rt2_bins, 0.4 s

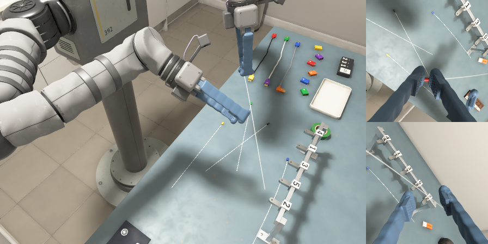R 607 -160 293, 90 13 -42, 43 -44 78, 40. L 558 -9 297, 32 -15 -94, 55 -78 31, 7. Camera 718 -556 750, -34 53 -78, 84 55 0

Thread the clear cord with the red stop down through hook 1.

0 101 163 133 65 114 159 173 128 128 128 128 128 128 245
